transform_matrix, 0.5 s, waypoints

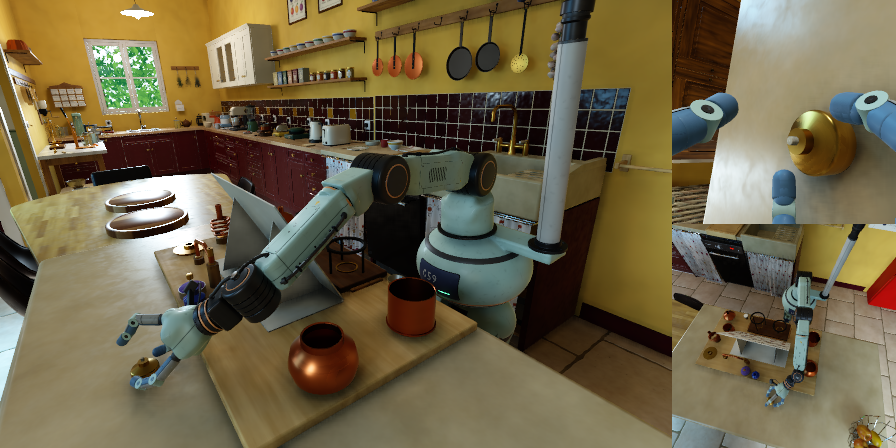R 849 -12 46, 71 -49 -50, -41 28 -87, 68, tips 0 -42 147, 36 21 146, -36 21 147. Base. Camera 826 629 477, -50 -79 -34, -84 55 -4
matrix: -0.566 -0.412 0.714 0.849 -0.824 0.282 -0.491 -0.012 0.001 -0.866 -0.499 0.046; gripper: 0.068; thumb: 0.000 -0.042 0.147; index: 0.036 0.021 0.146; middle: -0.036 0.021 0.147
base: 0.000 0.000 0.000

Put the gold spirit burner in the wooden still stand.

matrix: -0.566 -0.412 0.714 0.849 -0.824 0.283 -0.491 -0.012 0.000 -0.866 -0.500 0.032; thumb: 0.000 -0.042 0.146; index: 0.037 0.021 0.146
